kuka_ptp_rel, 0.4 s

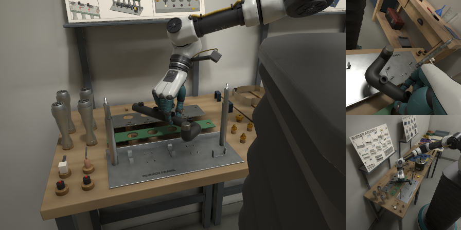R joints -12 59 82 100 -68 -84, 294 -470 70, -3 3 -100, 44 90 2, 11, tips 15 28 124, 15 63 125, 7 45 62, -10 43 56, -22 42 51. Torso joints 462. Base. Camera 188 160 393, 15 -89 -44, -99 -16 -2

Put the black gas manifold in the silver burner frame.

PTP_REL {A1 3.29, A2 -3.49, A3 0.94, A4 -5.07, A5 -10.12, A6 -7.12}
GRIP(0.0)
